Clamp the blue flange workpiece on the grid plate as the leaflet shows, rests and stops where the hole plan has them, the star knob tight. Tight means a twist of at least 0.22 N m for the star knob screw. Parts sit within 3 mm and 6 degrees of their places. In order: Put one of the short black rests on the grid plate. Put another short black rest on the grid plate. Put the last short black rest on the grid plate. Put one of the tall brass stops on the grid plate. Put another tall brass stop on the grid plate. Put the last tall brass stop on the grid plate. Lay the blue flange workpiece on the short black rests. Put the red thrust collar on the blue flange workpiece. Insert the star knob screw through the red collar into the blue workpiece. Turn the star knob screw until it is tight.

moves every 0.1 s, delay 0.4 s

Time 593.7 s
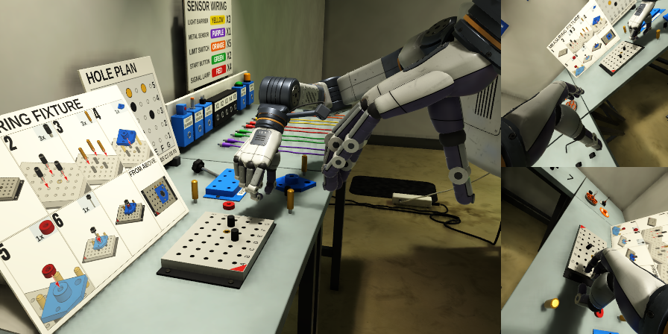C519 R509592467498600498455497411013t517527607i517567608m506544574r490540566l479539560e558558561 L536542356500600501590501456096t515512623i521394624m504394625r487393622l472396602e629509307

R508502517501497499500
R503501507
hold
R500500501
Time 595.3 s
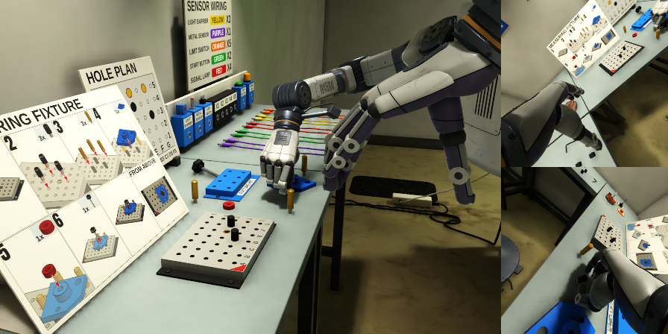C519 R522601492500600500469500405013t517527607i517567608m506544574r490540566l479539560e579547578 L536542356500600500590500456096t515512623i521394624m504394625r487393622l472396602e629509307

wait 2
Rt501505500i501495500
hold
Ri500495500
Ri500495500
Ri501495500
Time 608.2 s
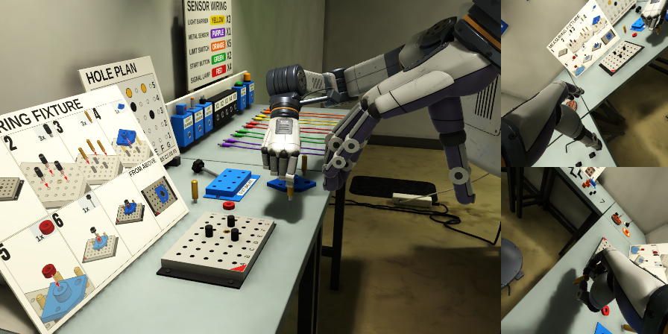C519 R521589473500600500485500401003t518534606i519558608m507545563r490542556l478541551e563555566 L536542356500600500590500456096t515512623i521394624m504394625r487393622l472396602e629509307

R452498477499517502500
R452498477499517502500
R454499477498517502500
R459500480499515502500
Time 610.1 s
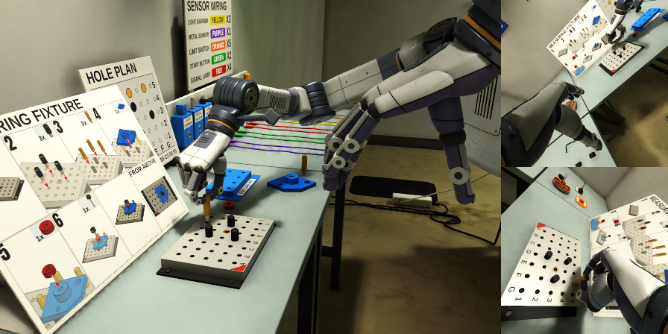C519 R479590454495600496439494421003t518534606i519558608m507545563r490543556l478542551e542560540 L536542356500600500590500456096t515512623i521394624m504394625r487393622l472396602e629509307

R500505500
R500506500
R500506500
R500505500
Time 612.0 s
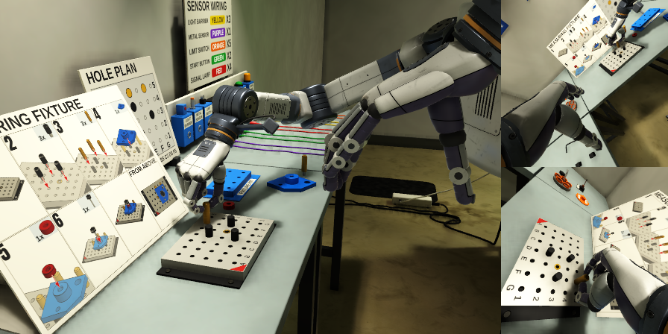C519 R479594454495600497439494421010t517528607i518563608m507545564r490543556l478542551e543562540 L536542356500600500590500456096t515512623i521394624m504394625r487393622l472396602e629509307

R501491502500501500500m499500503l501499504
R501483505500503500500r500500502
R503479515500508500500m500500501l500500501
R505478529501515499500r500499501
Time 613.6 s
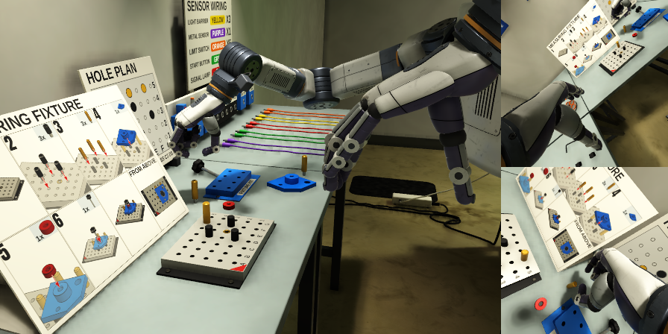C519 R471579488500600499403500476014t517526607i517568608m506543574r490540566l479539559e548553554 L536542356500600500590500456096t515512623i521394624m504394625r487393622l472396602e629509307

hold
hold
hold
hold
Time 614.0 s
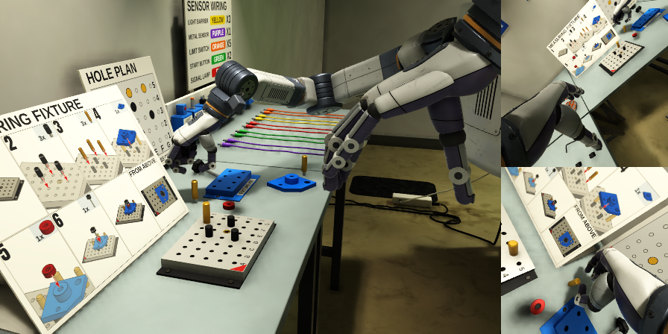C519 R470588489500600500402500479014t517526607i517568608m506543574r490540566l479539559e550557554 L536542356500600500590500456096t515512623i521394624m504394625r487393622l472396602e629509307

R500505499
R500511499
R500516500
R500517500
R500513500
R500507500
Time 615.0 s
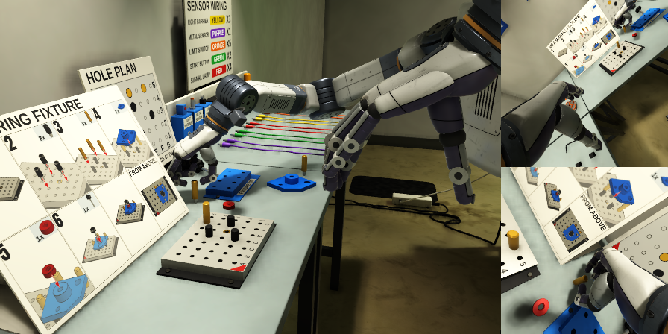C519 R470595489500600500402500479014t517526607i517568608m506543574r490540566l479539559e551560553 L536542356500600500590500456096t515512623i521394624m504394625r487393622l472396602e629509307

Rt500505500i500495500
hold
Ri501495500
Ri501495500
Rt500501500i501495500
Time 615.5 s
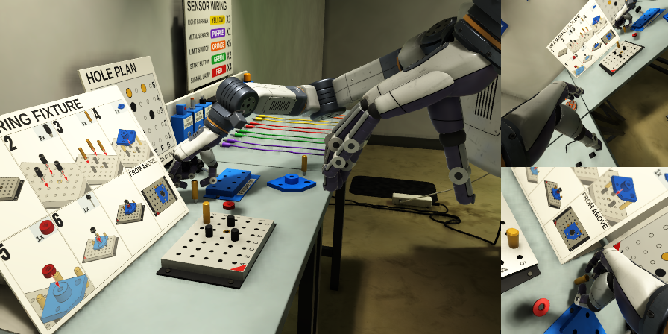C519 R470596489500600500402500479014t517526607i517568608m506543574r490540566l479539559e552560553 L536542356500600500590500456096t515512623i521394624m504394625r487393622l472396602e629509307

Rt500502500i500495500
Rt500503500i500495500
Rt500499499i500499499
Rt501501498i501497498m500500499r500500499l500500499
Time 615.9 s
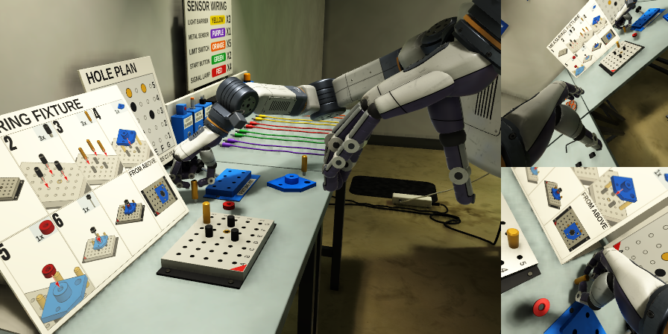C519 R470596489500600500402500479006t517531607i518561608m506543574r490540566l479539559e552560553 L536542356500600500590500456096t515512623i521394624m504394625r487393622l472396602e629509307

Rt501504498i501496497m500500497r500500497l501500497
R500499500
R500496500t500505498i501495498m500500497r500500497l501501497
R500491500m500500497r500500497l501500498
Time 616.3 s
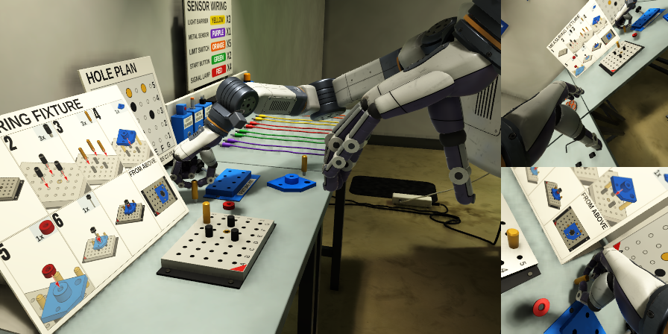C519 R470596489500600500402500479004t517531607i518558608m506543574r490540566l479539559e552560553 L536542356500600500590500456096t515512623i521394624m504394625r487393622l472396602e629509307

R500485500t500504498m500500497r500500497l500500498
R500483500m500500497r500500497l500500498
R500485500e497492502
R500491500m500500497r500501497l500501498e498493502
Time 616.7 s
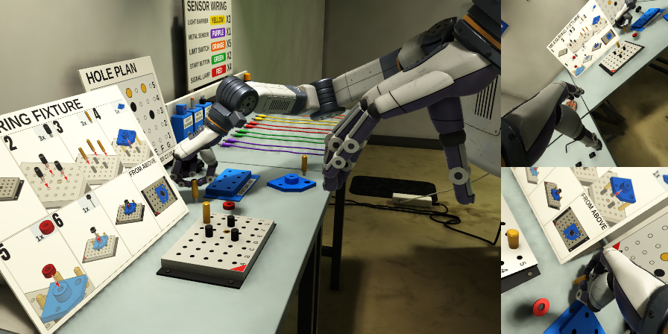C519 R470595489500600500402500479002t518533606i519558608m506544571r490540563l479540556e551560553 L536542356500600500590500456096t515512623i521394624m504394625r487393622l472396602e629509307

R500496500
Rm500500497l500501498
Rr500501498
hold
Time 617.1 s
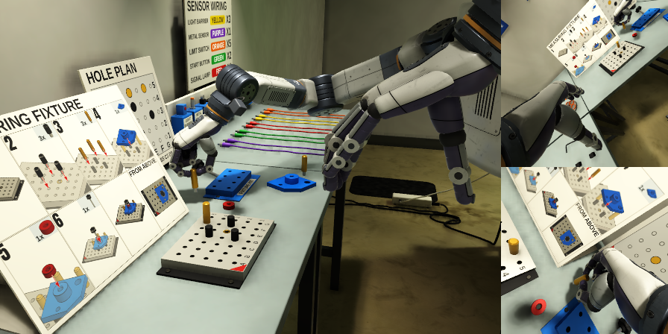C519 R470589489500600500402500479002t518534606i519558608m506544567r490540559l479540554e550557554 L536542356500600500590500456096t515512623i521394624m504394625r487393622l472396602e629509307

R500499500m500501499r499501499l500501499
R500493500
R500486500
R501475497m500501499r500501499
R502469492500499500500
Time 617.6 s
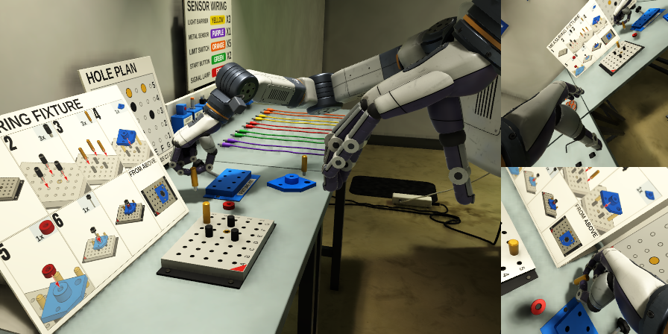C519 R470589489500600500402500479002t518534606i519558608m506544564r490541556l478541551e550556554 L536542356500600500590500456096t515512623i521394624m504394625r487393622l472396602e629508307

R502473480500496501500
R504484468500493501500
R506495456500490502500
R507503449500489502500
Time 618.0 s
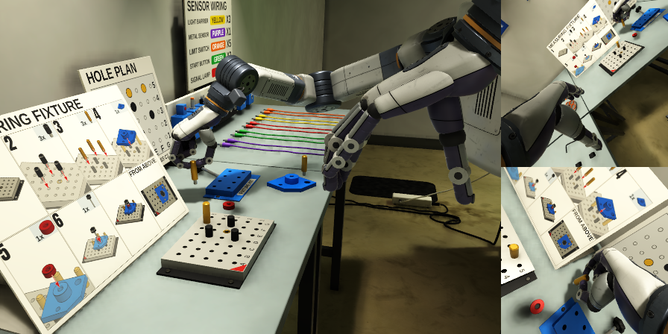C519 R470583489500600500402500479003t518534606i519558608m506545563r490542556l478542551e549555554 L536542356500600500590500456096t515512623i521394624m504394625r487393622l472396602e629508307

R507507445500488502500
R507507445500488503500e486505471
R507508447499489503500e488505471
R507511451499489502500e491507472
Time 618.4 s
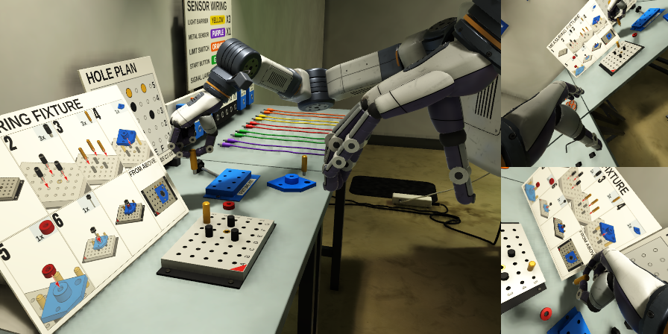C519 R471575477498600500405498470003t518534606i519558608m506545562r490543556l478542551e543553547 L536542356500600500590500456096t515512623i521394624m504394625r487393622l472396602e629509307

R505518463499492502500e496510478
R503525476499495501500
R502525489
R501519497500499500500
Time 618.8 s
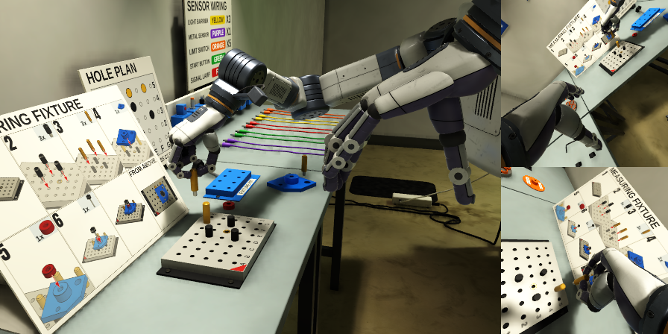C519 R474579454495600499411495455003t518534606i519558608m506545562r490543556l478542551e537556535 L536542356500600500590500456096t515512623i521394624m504394625r487393622l472396602e629509307

R500510501
hold
hold
hold
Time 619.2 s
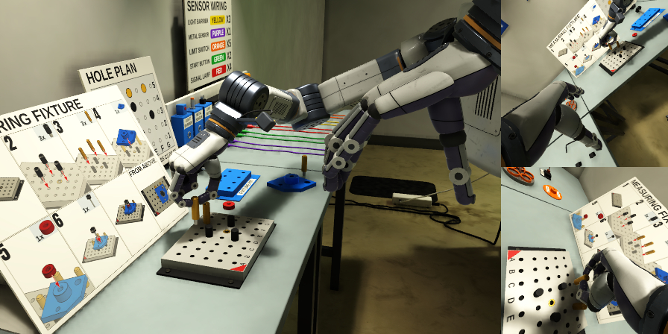C519 R475587442494600498415494447003t518534606i519558608m506545562r490543556l478542551e536560528 L536542356500600500590500456096t515512623i521394624m504394625r487393622l472396602e629509307

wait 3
R500500499499500501500
R500501499
R500502500
R500502500
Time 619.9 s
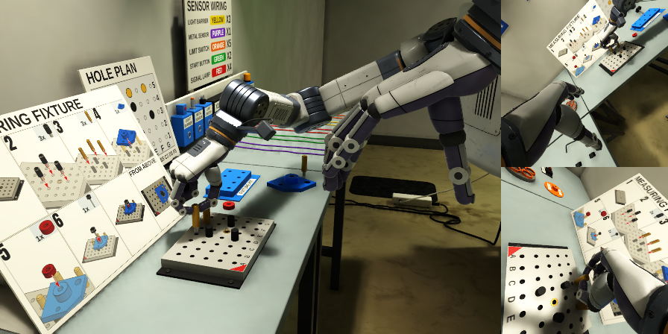C519 R475590442493600498415494447003t518534606i519558608m506545562r490543556l478542551e537561528 L536542356500600500590500456096t515512623i521394624m504394625r487393622l472396602e629509307

R500503500
R500504500
R500505500
R500506500
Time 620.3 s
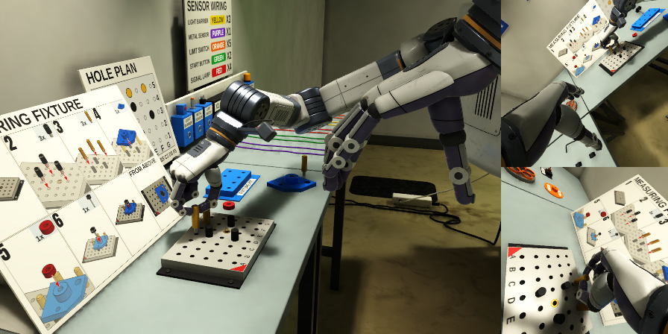C519 R475590442492600497416492447003t518534606i519558608m506545562r490543556l478542551e537562528 L536542356500600500590500456096t515512623i521394624m504394625r487393622l472396602e629509307

R500506500
R500505500
R500503500t500503499i501494497r500501500
hold
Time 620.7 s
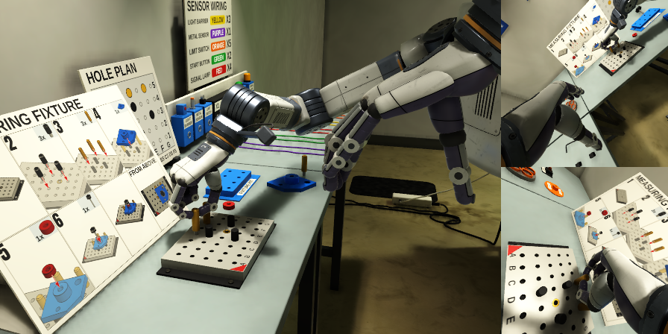C519 R475592442493600498415492447003t518534606i519558608m506545562r490543556l478542551e538563528 L536542356500600500590500456096t515512623i521394624m504394625r487393622l472396602e629509307

hold
R500500500
hold
hold
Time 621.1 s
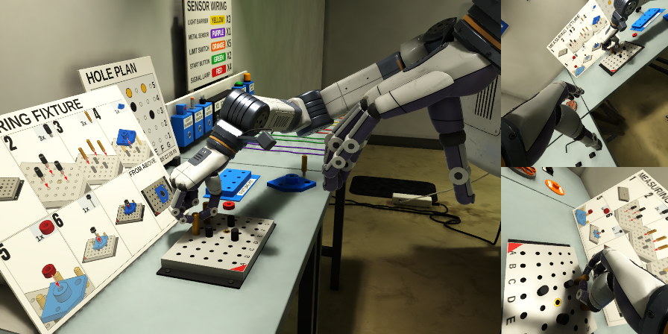C519 R475594442493600498416492447003t518534606i519558608m506545562r490543556l478542551e538564528 L536542356500600500590500456096t515512623i521394624m504394625r487393622l472396602e629509307

Rt500502499i500497498
Rt500500501i500499500
Rt500498500i500502500
Rt500495500i500504500
Rt499492500i499509499m500499503r500499502l500499501
Rm500499506r500496504l501497503
Rt500498500r500499505l500499504
Ri499501500m500500506r500499503l500499503
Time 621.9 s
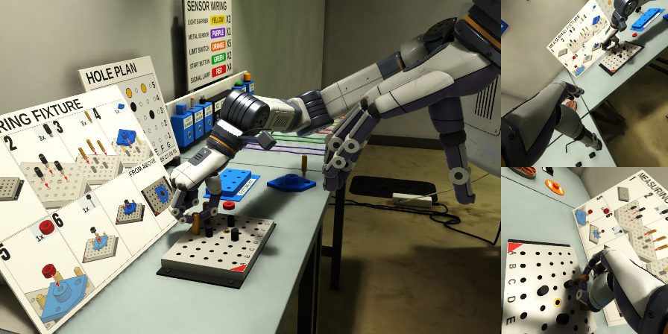C519 R475594442493600498416492447005t518532607i519559609m506545562r490543556l478542551e538564528 L536542356500600500590500456096t515512623i521394624m504394625r487393622l472396602e629509307

R500499500m500500505r500501505l501499505
R500496500m500499505
R501489501t500501500l501500504
R502479503500499500500r500500502
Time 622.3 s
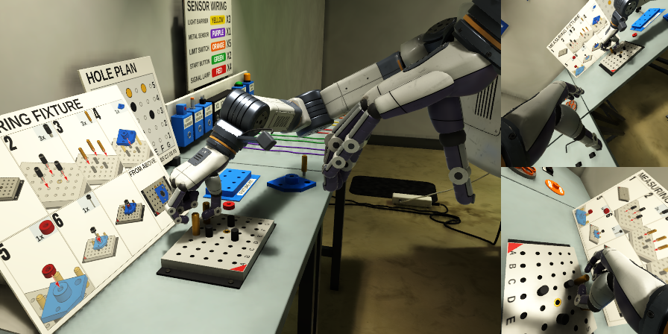C519 R475594442493600498416492447016t517525607i518567608m506544568r490540559l478540553e538564528 L536542356500600500590500456096t515512623i521394624m504394625r487393622l472396602e629509307

R508477512500497500500m500500501
R516483524500495499500r500499501
R522491535500493499500r500499501
R527498542501491499500e522494546
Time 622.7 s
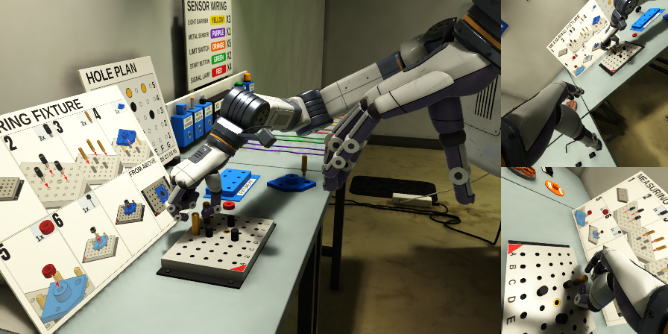C519 R475592442493600498416492447014t518526607i517567608m506543573r490541564l479539558e538563528 L536542356500600500590500456096t515512623i521394624m504394625r487393622l472396602e629509307

R530502546501489498500e527491550
R531503546500489498500
R531503547500489498500
R531503547501490498500
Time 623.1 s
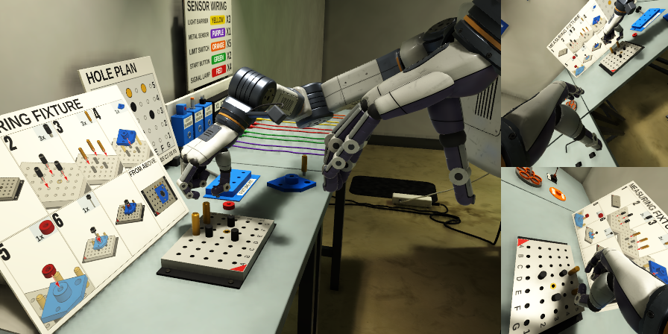C519 R481585451493600497419493442013t517527607i517567608m506543574r490541566l479539560e541560538 L536542356500600501590500456096t515512623i521394624m504394625r487393622l472396602e629509307

R530502546501490498500
R531503547501489499500
R531503547501489499500
R530502547501490498500
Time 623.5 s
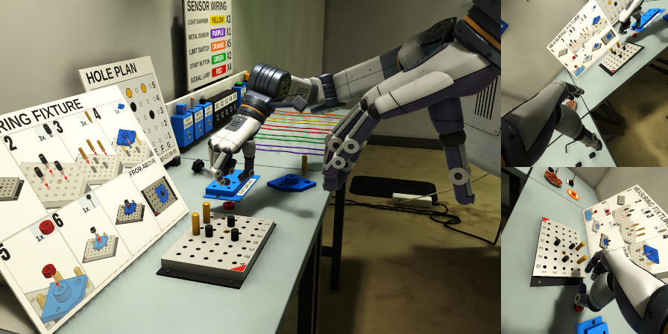C519 R494586470495600497429494430013t517527607i517567608m506543574r490540566l479539560e554556559 L536542356500600501590501456096t515512623i521394624m504394625r487393622l472396602e629509307

R530502547500490498500
R530503547500489499500
R530503546501489499500
R530502546501490498500
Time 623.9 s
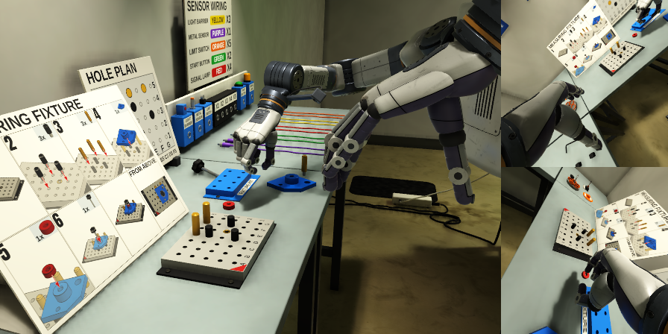C519 R508587489496600498440496420013t517527607i517567608m506543574r490540566l479539560e572547575 L536542356500600501590501456096t515512623i521394624m504394625r487393622l472396602e629509307

R530502545501490498500
R530503546501490499500
R525502539501491499500
R518501528500493499500
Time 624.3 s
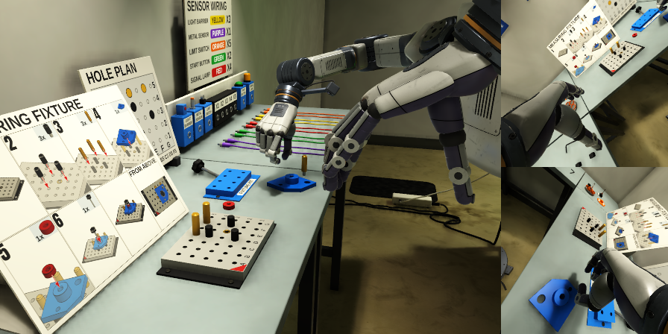C519 R521588509498600499453498412013t517527607i517567608m506543574r490540566l479539560e592531585 L536542356500600501590501456096t515512623i521394624m504394625r487393622l472396602e629509307

R510501516500496499500
R504501507
hold
R500500500500499500500
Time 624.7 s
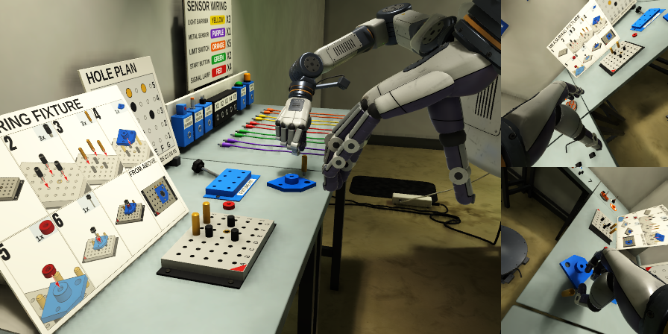C519 R533589527500600500465500406013t517527607i517567608m506543574r490540566l479539560e606512587 L536542356500600500590501456096t515512623i521394624m504394625r487393622l472396602e629509307

hold
hold
R500506500
R500511500
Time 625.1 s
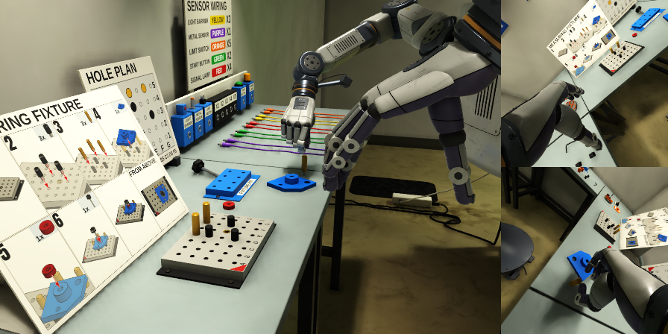C519 R536589531500600500469500405013t517527607i517567608m506543574r490540566l479539560e608509586 L536542356500600500590500456096t515512623i521394624m504394625r487393622l472396602e629509307

R500515500
R500516500
R500513500
R500507500
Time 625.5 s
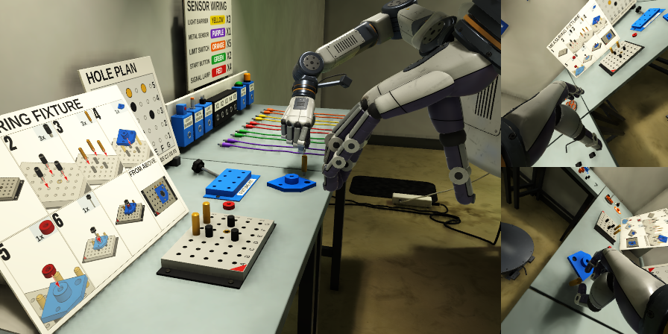C519 R536590531500600500469500405013t517527607i517567608m506543574r490540566l479539560e608510586 L536542356500600500590500456096t515512623i521394624m504394625r487393622l472396602e629509307

R500503500
hold
hold
hold
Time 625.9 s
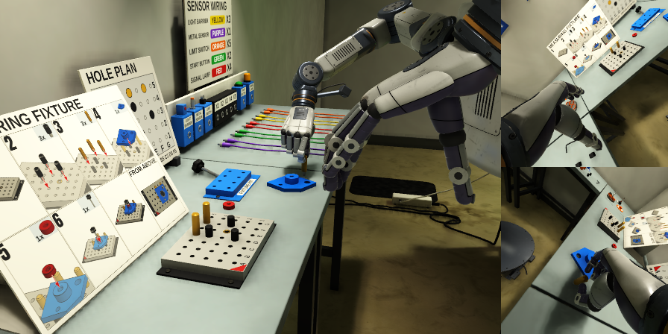C519 R536596531500600500469500405013t517527607i517567608m506543574r490540566l479539560e606512587 L536542356500600500590500456096t515512623i521394624m504394625r487393622l472396602e629509307

Rt500505500i500495500
hold
Ri501495500
Ri501495500
Ri501495500
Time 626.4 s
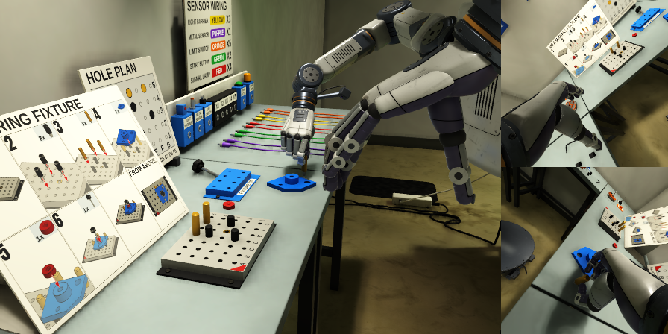C519 R536596531500600500469500405013t517527607i517567608m506543574r490540566l479539560e606513587 L536542356500600500590500456096t515512623i521394624m504394625r487393622l472396602e629509307

Rt500501500i500495500
Rt500503500i500495500
Rt500501499i500499499
Rt501503497i501497497m500500497r500500497l500500498
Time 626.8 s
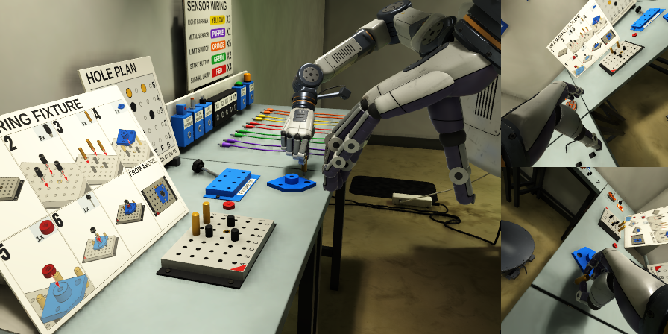C519 R536596531500600500469500405005t517532607i518561608m506543574r490540566l479539560e606513587 L536542356500600500590500456096t515512623i521394624m504394625r487393622l472396602e629509307

Ri501496497
R500499500t501505498i501495498m500500497r500500497l501500497
R500496500t500504499m500500497r500500497
R500491500m500500497r500500497l501500498
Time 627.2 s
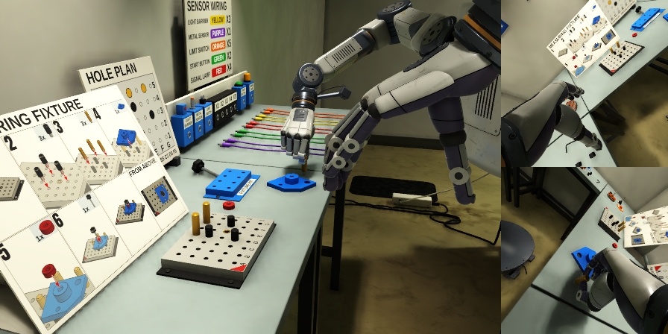C519 R536596531500600500469500405003t517532607i518558608m506543574r490540566l479539560e606513587 L536542356500600500590500456096t515512623i521394624m504394625r487393622l472396602e629509307

R500485500m500500497r500500497l500500498
R500483500
R500486499m500500497r500500497l500500498
R500491500
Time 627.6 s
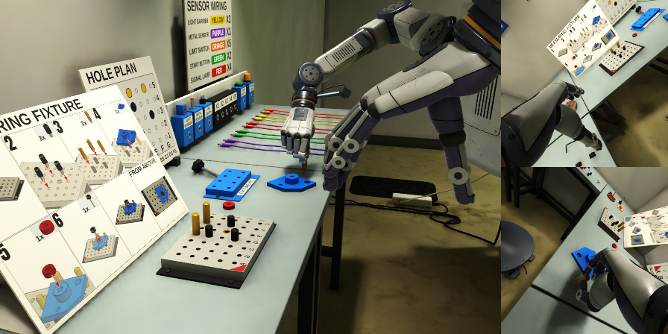C519 R536595531500600500469500405002t518533606i519558608m506543570r490540562l479539556e606512587 L536542356500600500590500456096t515512623i521394624m504394625r487393622l472396602e629509307

Rm500500497r500501498l500501498
hold
R500500500
Ri501495497m500501498r499501499l500501499
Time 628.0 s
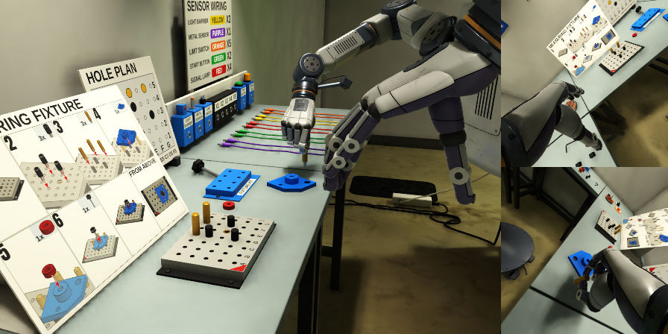C519 R536589531500600500469500405002t518533606i519558608m506543566r490540559l479539554e608510586 L536542356500600500590500456096t515512623i521394624m504394625r487393622l472396602e629509307

R500500498
R497499493500501500500
R492498485500502500500m500501500r500501499l500501499
R485496471500503500500
R480494459500504500500
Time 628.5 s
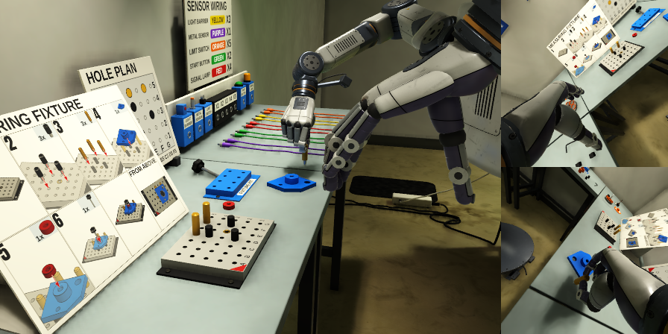C519 R536589531500600500469500405002t518533606i519558608m506544563r490541557l479541552e608509586 L536542356500600500590500456096t515512623i521394624m504394625r487393622l472396602e629509307

R476493451499505501500
R475493450499505501500
R475492448499505501500e456547487
R475492448500506501500
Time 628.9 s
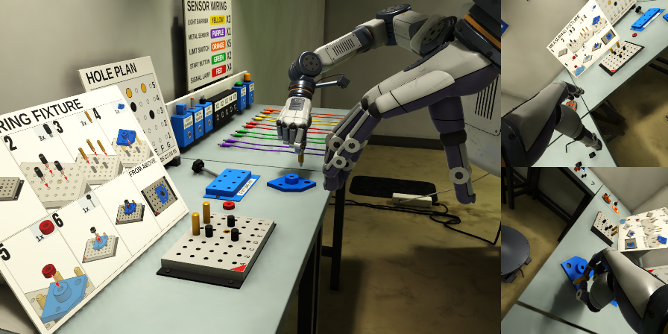C519 R531588522500600500466500406003t518533606i519558608m506545563r490542556l478542551e604514587 L536542356500600500590500456096t515512623i521394624m504394625r487393622l472396602e629509307

R475492448500506501500
R475493449499505501500
R475493448499505501500
R475493449499505501500
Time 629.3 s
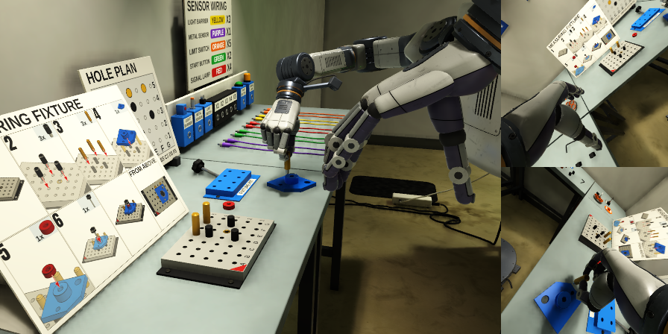C519 R521585501499600499460499408003t518533606i519558608m506545563r490542556l478542551e588534584 L536542356500600500590500456096t515512623i521394624m504394625r487393622l472396602e629509307

R475493449499505501500
R475492448499506501500
R476493448500506501500
R475493448500505501500
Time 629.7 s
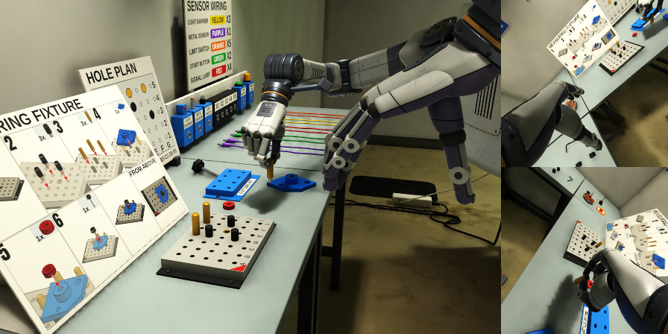C519 R510582480498600498453498412003t518533606i519558608m506545563r490542556l478542551e567549572 L536542356500600500590500456096t515512623i521394624m504394625r487393622l472396602e629509307

R475493448499505501500
R476494450499505501500e471497453
R478498454499505501500
R481505460500504501500
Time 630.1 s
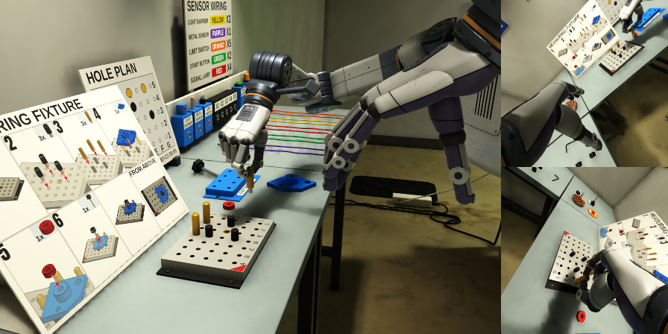C519 R499579459498600498446497416003t518533606i519558608m506545563r490542556l478542551e549555554 L536542356500600500590500456096t515512623i521394624m504394625r487393622l472396602e629509307

R486519472500503501500
R492530484
R497531495
R499524500
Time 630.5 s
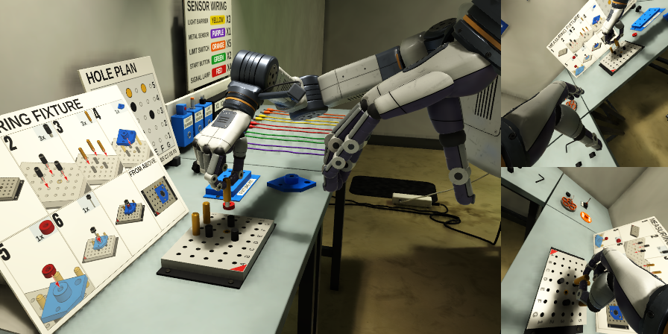C519 R489577438497600497440496420003t518533606i519558608m506545563r490542556l478542551e536555534 L536542356500600500590500456096t515512623i521394624m504394625r487393622l472396602e629509307

R500513501
hold
hold
hold
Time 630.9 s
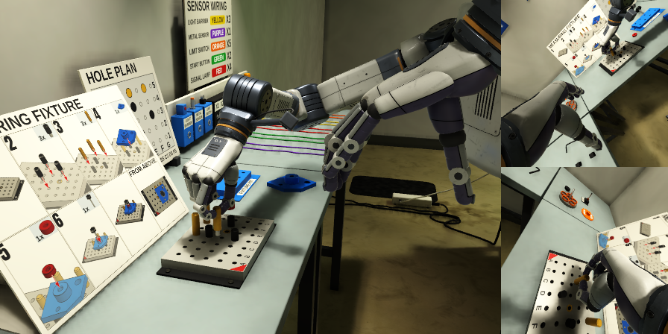C519 R485588432496600497439496421003t518533606i519558608m506545563r490542556l478542551e535559525 L536542356500600500590500456096t515512623i521394624m504394625r487393622l472396602e629509307

hold
hold
R500500500
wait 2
R499501500
R498501500
